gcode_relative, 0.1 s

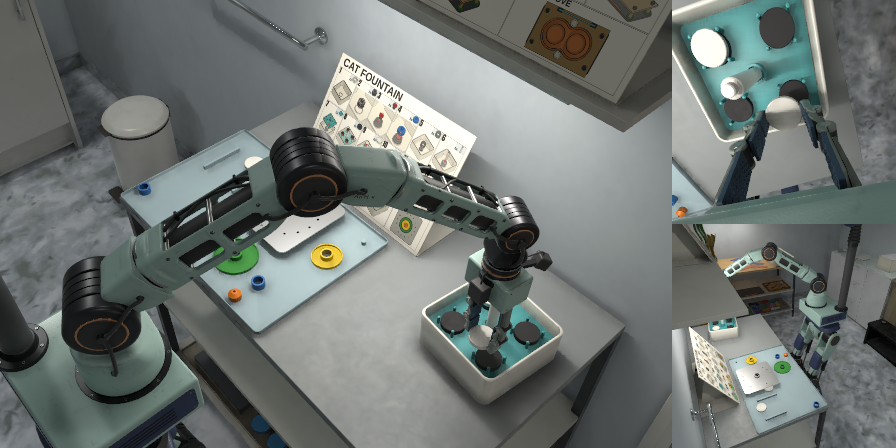R 565 -305 136, -1 1 -100, -13 -99 -1, 47. Base. Camera -137 -694 1205, 46 52 -72, 74 -67 -1

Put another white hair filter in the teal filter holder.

G91 G1 X0.9 Y-3.1 Z-8.0 A0.0 B0.0 C0.0 S38.5
